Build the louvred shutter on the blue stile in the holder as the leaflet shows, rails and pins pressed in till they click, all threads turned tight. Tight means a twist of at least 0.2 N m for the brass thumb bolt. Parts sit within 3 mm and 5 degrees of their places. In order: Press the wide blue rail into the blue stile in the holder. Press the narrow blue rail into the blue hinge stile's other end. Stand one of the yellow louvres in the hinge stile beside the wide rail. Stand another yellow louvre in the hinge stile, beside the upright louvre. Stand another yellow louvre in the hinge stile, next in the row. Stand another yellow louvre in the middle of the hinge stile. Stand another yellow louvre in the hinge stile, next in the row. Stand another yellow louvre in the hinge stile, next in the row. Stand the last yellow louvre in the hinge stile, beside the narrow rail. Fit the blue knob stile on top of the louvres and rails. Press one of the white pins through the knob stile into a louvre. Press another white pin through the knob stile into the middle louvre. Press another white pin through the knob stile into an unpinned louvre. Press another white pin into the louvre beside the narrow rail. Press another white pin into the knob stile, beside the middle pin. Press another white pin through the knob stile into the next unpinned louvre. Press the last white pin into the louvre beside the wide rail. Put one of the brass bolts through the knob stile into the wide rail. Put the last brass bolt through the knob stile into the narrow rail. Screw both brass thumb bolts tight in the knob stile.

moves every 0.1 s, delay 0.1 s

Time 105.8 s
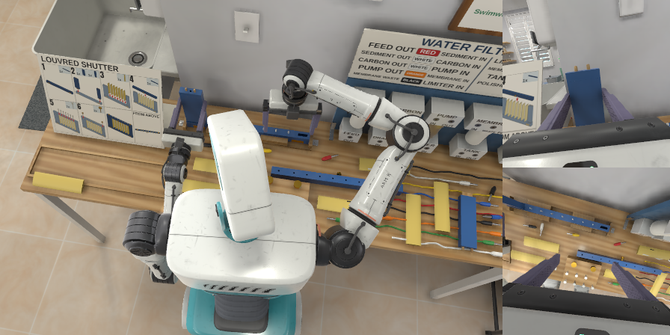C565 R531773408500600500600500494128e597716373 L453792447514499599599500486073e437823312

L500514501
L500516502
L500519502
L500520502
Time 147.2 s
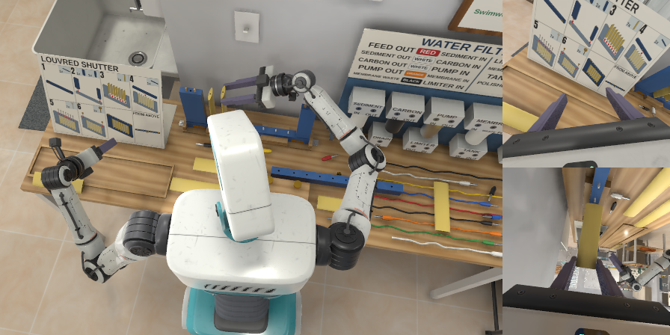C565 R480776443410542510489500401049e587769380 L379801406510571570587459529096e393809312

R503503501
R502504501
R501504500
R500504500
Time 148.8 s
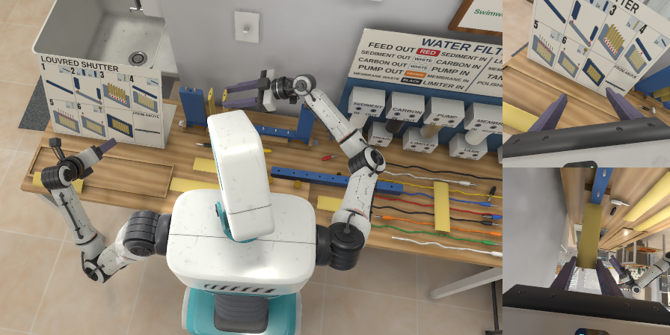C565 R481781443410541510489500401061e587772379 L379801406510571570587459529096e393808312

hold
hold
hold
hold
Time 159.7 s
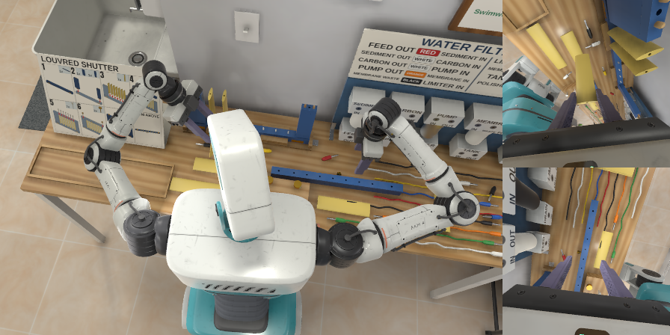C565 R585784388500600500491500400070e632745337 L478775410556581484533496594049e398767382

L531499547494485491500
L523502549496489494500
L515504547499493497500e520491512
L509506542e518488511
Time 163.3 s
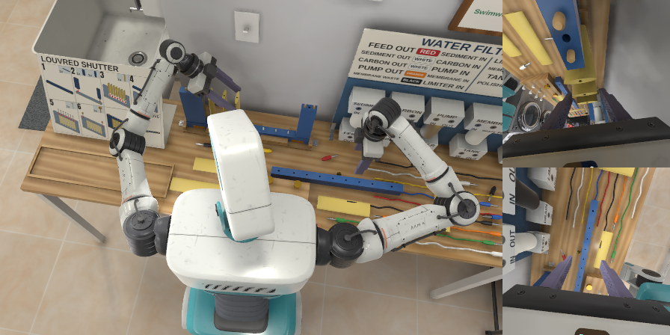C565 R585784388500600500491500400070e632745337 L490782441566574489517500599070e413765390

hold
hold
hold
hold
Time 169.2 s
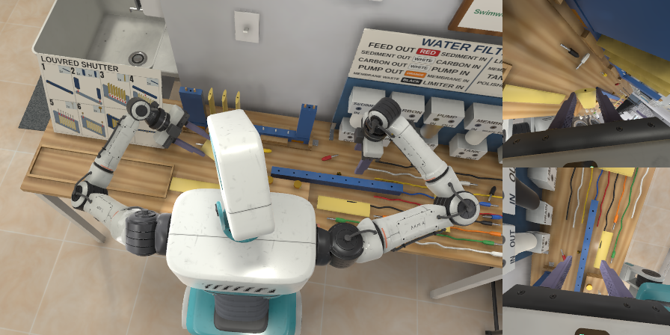C565 R585784388500600500491500400070e632745337 L468803411571569489563445555049e386785360

L516481505523523497500
L515482505523523497500
L515483505523523497500
L515483505523523496500
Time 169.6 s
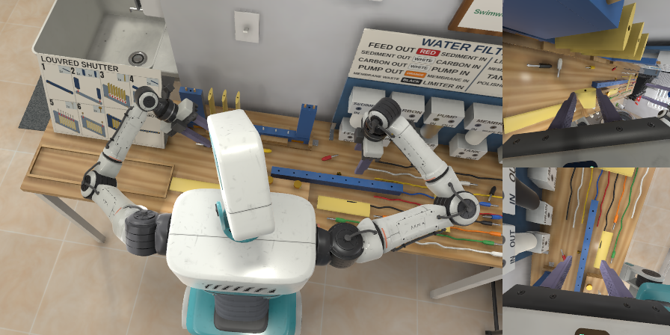C565 R585784388500600500491500400070e632745337 L475795413570571488572431508049e392784368

L515483505523523497500
L516483505523523497500
L516484505523523497500
L515485505523523497500
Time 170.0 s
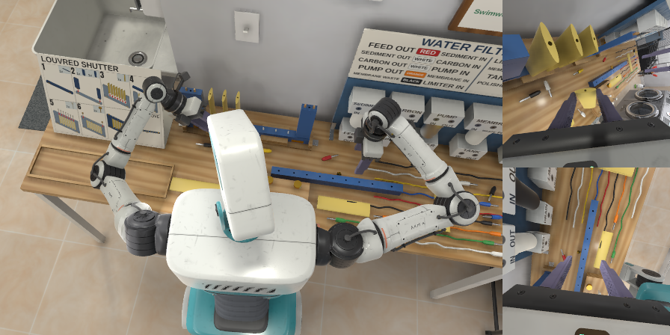C565 R585784388500600500491500400070e632745337 L483787415568572489561435454049e398781375

L515485505523523497500
L516486505522524497500
L516487505522524497500
L515488505522524497500
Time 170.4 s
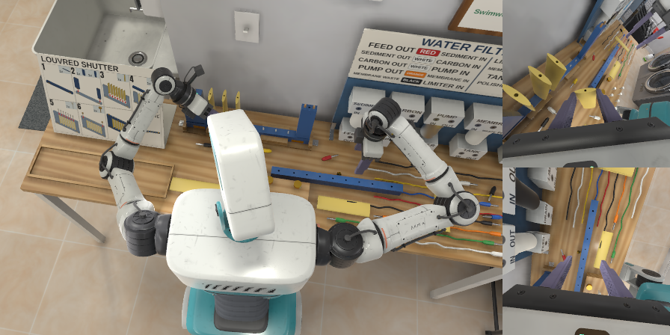C565 R585784388500600500491500400070e632745337 L489782417567573489538453421049e405778381

L515488505523523497500
L515488505522523497500
L515490507521522497500
L514493514518519498500
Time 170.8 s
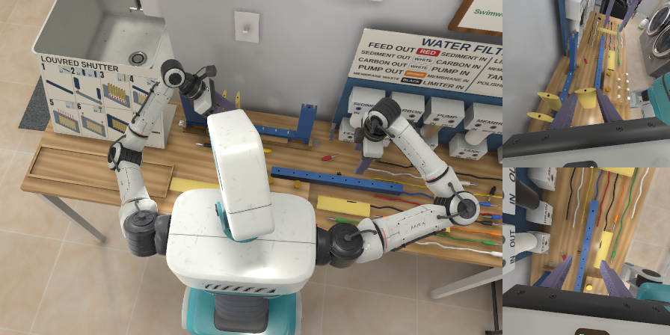C565 R585784388500600500491500400070e632745337 L495776420566574490505482402049e411774386

L513497523514515498500
L511501532508509499500
L508505537504503500500
L506505532
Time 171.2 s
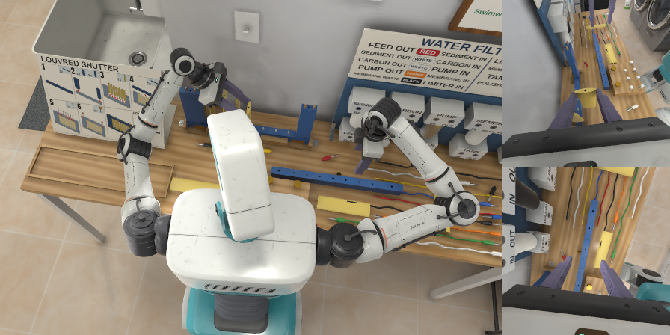C565 R585784388500600500491500400070e632745337 L501776433565575489485499401049e420768391

L504504523
L502501512
L500500505
L500500501
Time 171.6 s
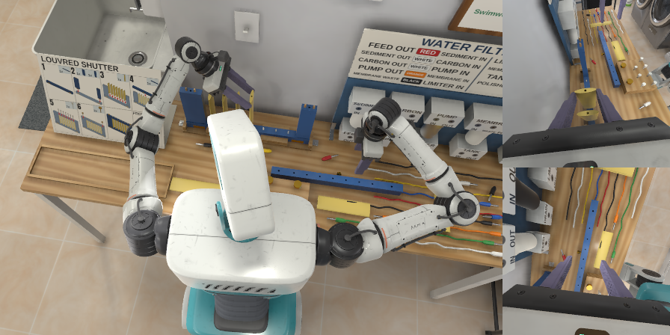C565 R585784388500600500491500400070e632745337 L502777439565575490486500401049e423766392

hold
hold
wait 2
L500501500500501500500
L499501499
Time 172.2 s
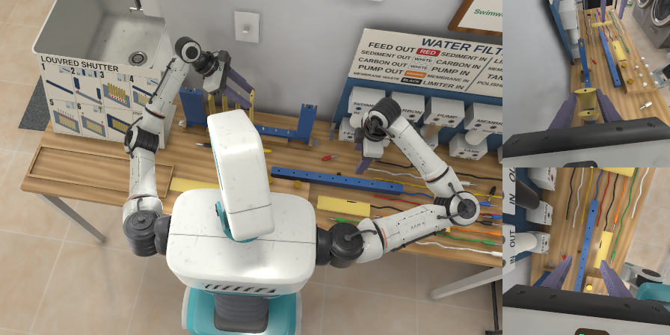C565 R585784388500600500491500400070e632745337 L502777439565575490485500401049e423766392

L500502498
L500504499
L500505500
L499505500
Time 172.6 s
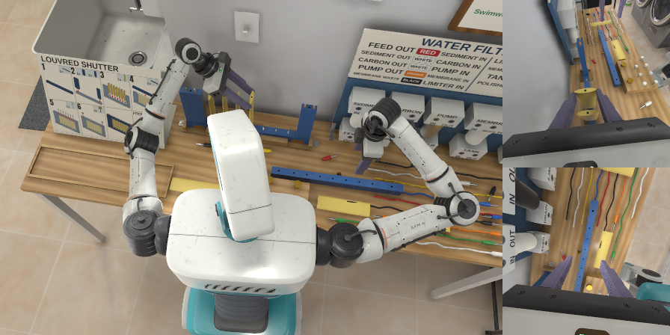C565 R585784388500600500491500400070e632745337 L502779439565575490485500401049e422767392

L500505500
L500505500
L500505500
L500505500
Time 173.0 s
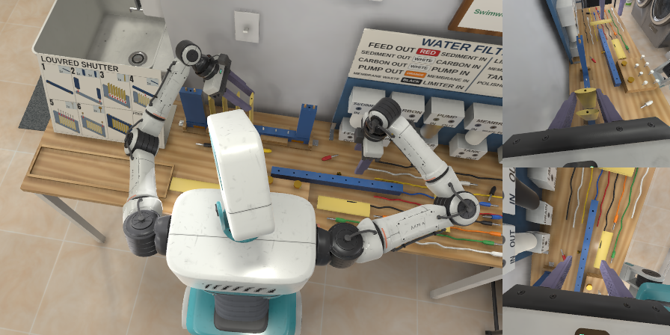C565 R585784388500600500491500400070e632745337 L502781439565575490485500401049e422768391

L500504500
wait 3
L500500500500500500521
hold
hold
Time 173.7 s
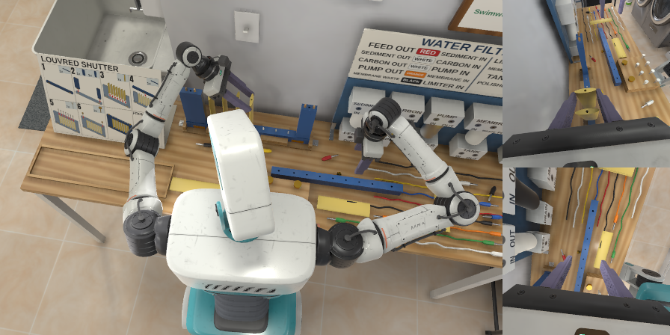C565 R585784388500600500491500400070e632745337 L502782439565575490485500401049e422769391

hold
hold
hold
hold
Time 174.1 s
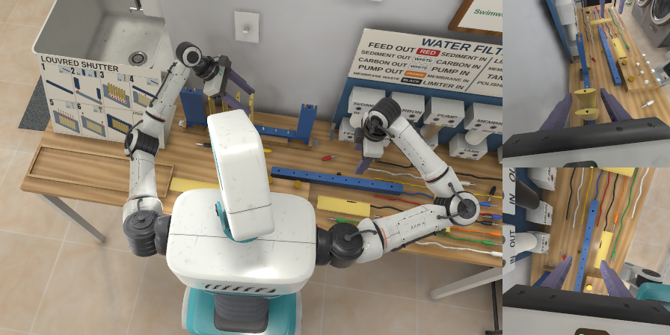C565 R585784388500600500491500400070e632745337 L502782439565575490485500401070e422769391

hold
hold
hold
hold
R494508495499501494500e497497508 L492488501e500500499
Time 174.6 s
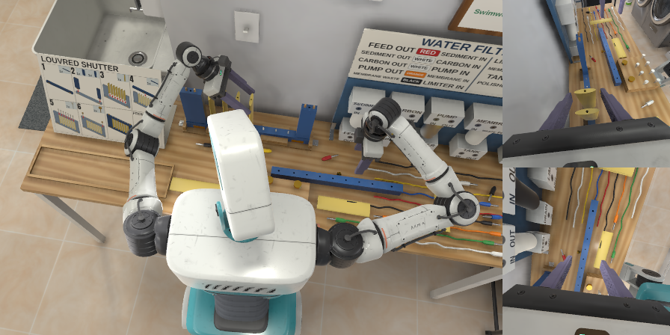C565 R585785388501600500490500400070e632745337 L501782439565575490485500401070e422769391

R487516489498502487500e493493519 L484477501e493486503
R482523485497502483500e488490529 L479476498e492487503
R480528484497501481500e482487537 L476481493e481491497
R480532484497501480500e475485544 L472488483e466495491
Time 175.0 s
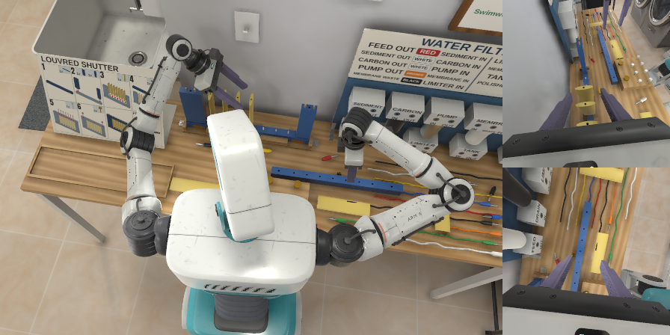C565 R578794382524597496488499401070e627741349 L493773438565575490485500401070e417765391

R480534484497502481500e467484548 L466493475e460500486
R481535484497502482500e460485550 L461498470e456504480
R482535485498502483500e452487549 L458500468e454503475
R484533486498501485500e450490543 L456503468e456505471
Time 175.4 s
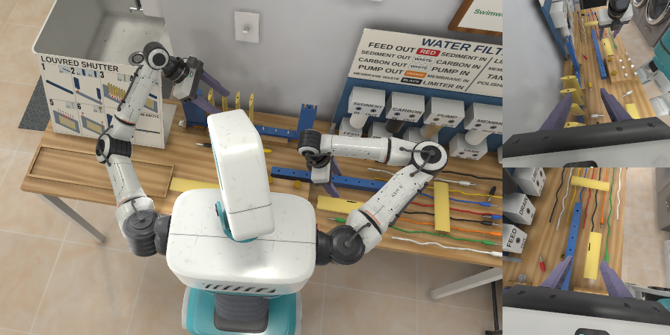C565 R570809375550586492485499401070e609735370 L477771425565575491486501401070e398765382

R487529489498501488500e451494534 L456505469e460507468
R490523492499501491500e459497525 L455507471
R492517494500501494500e472503516 L454508472
R495509496 L453510474
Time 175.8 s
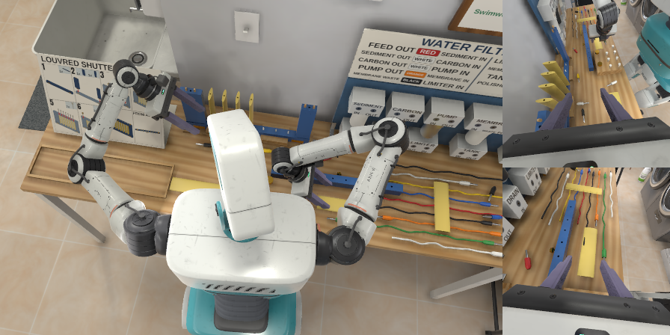C565 R566819372563577490484501401070e590734382 L458774412566575491486501401070e381768367

L453513477
R500500500 L453516480
L452519482
L452521485499500500500
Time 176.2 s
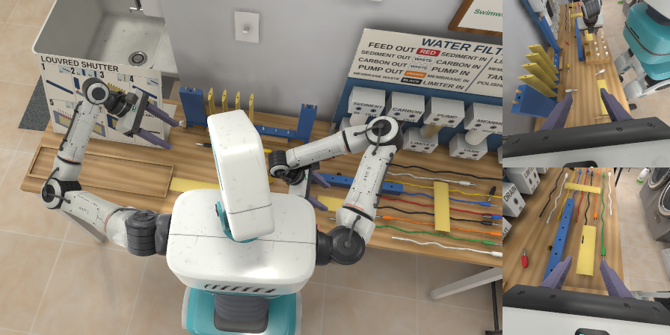C565 R565820371563577490483501401070e590734382 L437781403566575491485500401070e369765347

L453523488e481477460
L454526490e485472465
L455528493e489470472
L458528496e494476483
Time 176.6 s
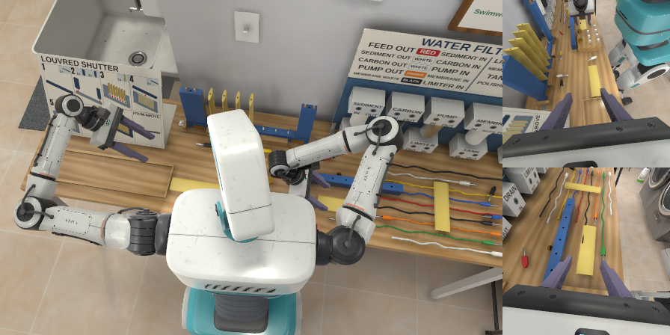C565 R565820371563577490483500401070e590735382 L415793398566574490486500401070e362754332

L463526499e497485492
L471522500e500497498
L479516501e500503500
L490510500
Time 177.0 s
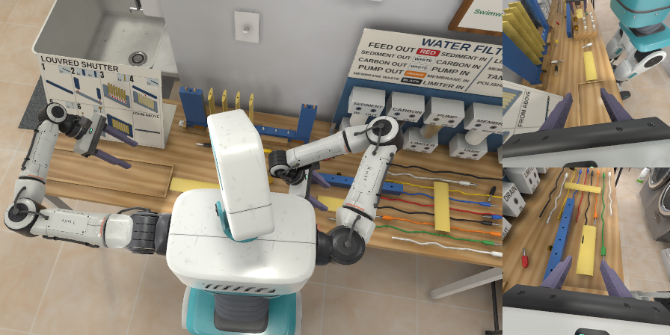C565 R565820371563577490483501401070e590734382 L404801398566574490485500401070e361751330

L497503500
hold
hold
R501508500
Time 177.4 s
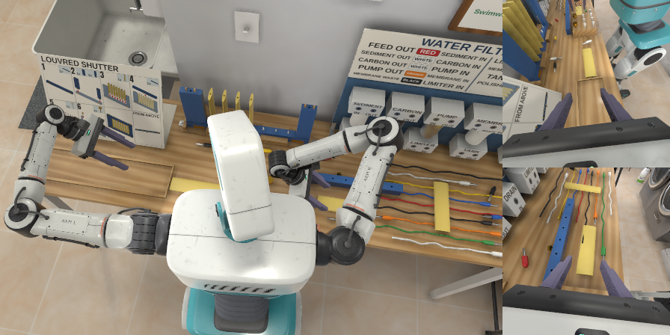C565 R565820371563577490483501401070e590735382 L404802398566575490485500401070e361751330

R502516499
R501519499
R500519500
R500516500
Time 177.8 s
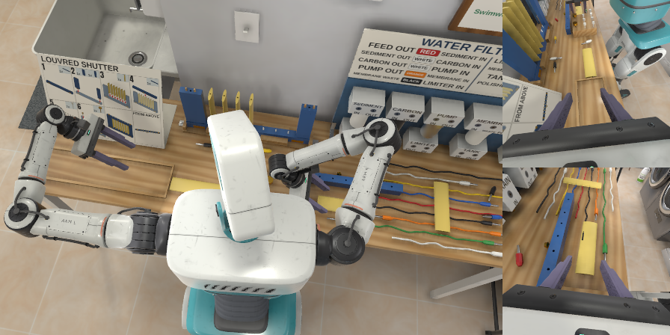C565 R566829371563577490483500401070e589740383 L404802398566575490485500401070e361751330

R500512500
R500506501500500500500
hold
hold
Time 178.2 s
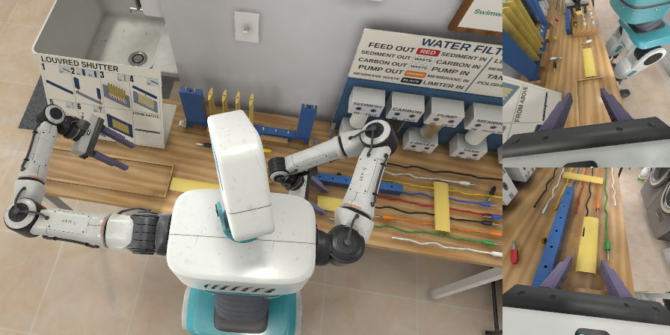C565 R566831371563577490483500401070e588742384 L404802398566575490485500401070e361751330

R500500499500500500468
hold
hold
hold
hold
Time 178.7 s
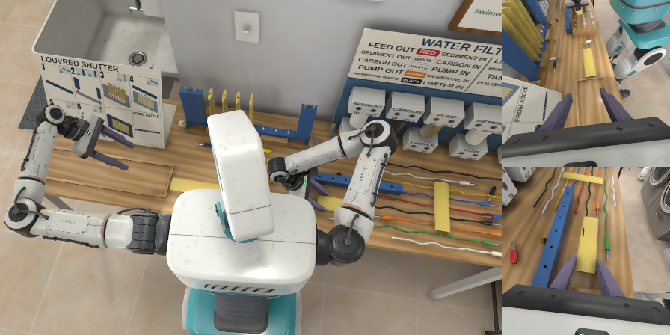C565 R566831371563577490483500401049e588742384 L404802398566575490485500401070e361751330

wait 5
R500485500
R498470502500500502500
R492462508501500507500
R485460514502500512500
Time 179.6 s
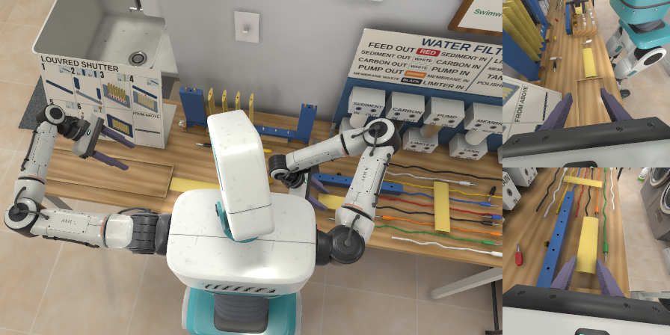C565 R564820372559580490484500401049e592734381 L404802398566575490485500401070e361751330

R478460520503500518500e526471479
R473461524503500522500e526477477
R471462527504500524500e526484476 L500500500
R469463528504500525500
